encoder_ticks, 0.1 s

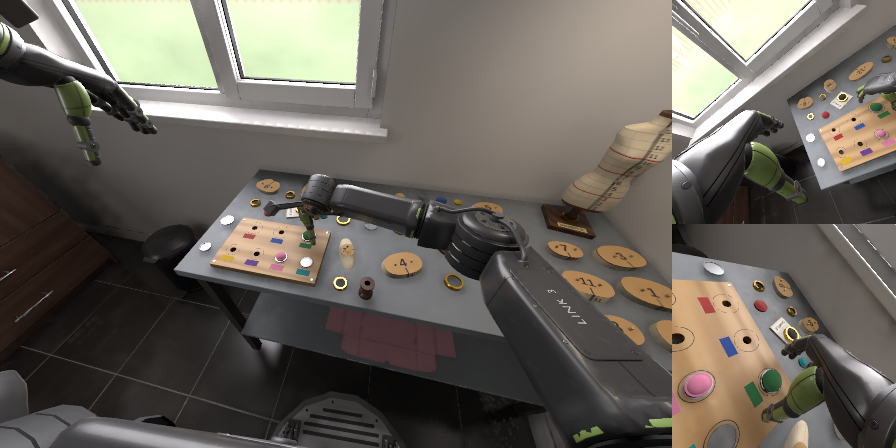R joints 81 -3 -89 69 -128 63 -126, 550 151 57, 0 1 -100, 90 44 0, 89, tips 15 -6 124, 24 96 126, 6 99 126, -10 40 66, -22 39 59. L joints 114 76 -70 100 88 -98 22, 424 419 360, 0 0 -100, -100 0 0, 96, tips 15 12 123, 21 -106 124, 4 -106 125, -13 -107 122, -28 -104 102. Torso joints 318. Base. Head 7 45. Camera 103 14 529, 70 9 -70, 13 -99 0
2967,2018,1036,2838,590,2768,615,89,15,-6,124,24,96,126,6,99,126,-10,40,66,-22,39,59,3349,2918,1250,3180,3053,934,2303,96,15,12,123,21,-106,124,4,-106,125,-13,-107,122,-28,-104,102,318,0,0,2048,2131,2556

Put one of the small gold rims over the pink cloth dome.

2978,2054,1038,2913,589,2795,642,70,15,7,125,24,86,126,6,89,126,-10,40,65,-22,39,59,3349,2918,1250,3181,3053,933,2304,96,15,12,123,21,-106,124,4,-106,125,-13,-107,122,-28,-104,102,318,0,0,2048,2131,2556
